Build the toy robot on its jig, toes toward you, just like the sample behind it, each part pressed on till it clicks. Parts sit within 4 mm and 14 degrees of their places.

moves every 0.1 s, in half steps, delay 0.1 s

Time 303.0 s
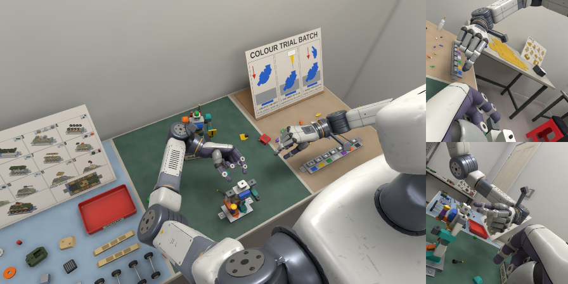C552 R570705397445580478421441483023t515521624i515573626m507543574r490541566l479539559e670626393 L527695369550529419416496446025t514481624i516425625m506457574r490460565l478461558e476672316

R480506530496530475500 L455494482533494510500
R479506532497530477500 L458502473535494511500
R480508534499530478500 L460506469535494511500
R480510537496532479500 L459506467534494513500
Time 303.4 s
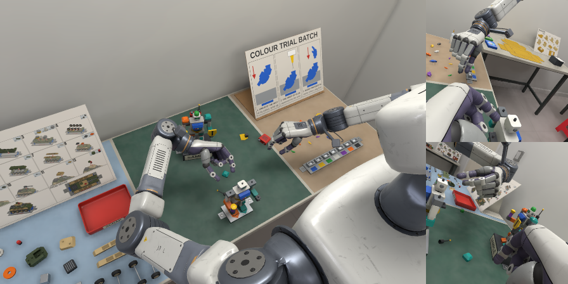C552 R566707404457589486410457503023t515521624i515573626m507543574r490541566l479539559e668623395 L518693369551550430418503443025t514481624i515425625m506457574r490460566l479461559e466670308

R480510534496532479500 L459508464532494512500
R479510536498532480500 L460510462532494512500
R479508536497532482500 L459510459534494513500e477504421
R480510537497534482500 L459512459534494513500
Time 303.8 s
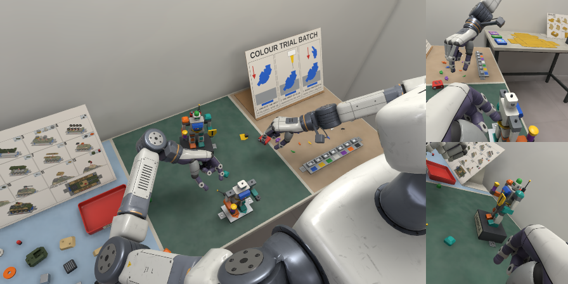C552 R562710413470595493408473529023t515521624i515573626m507543574r490541566l479539559e663622399 L508696361547573450420511441025t514481624i515425625m506457574r490460566l479461559e458670292

R480510537499534483500 L462514459532494512500
R479510536499534483500 L462512459531494514500
R479510536500534484500 L462512459533494515500
R479512536500534484500 L462514461533494515500
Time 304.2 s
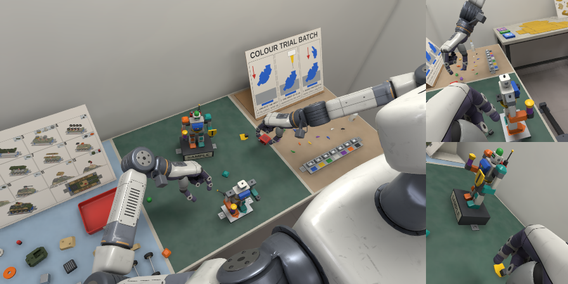C552 R558712421481598497416486552023t515521624i515573626m507543574r490541566l479539559e656623403 L499699353540587473421518441025t514481624i515425625m506457574r490460566l479461559e454669274

R480512537499536486500 L465514461533494515500
R480512537499536486500 L467512462530494516500
R480512534499536486500 L469512463530494516500
R479512536502536485500 L473510470529494515500
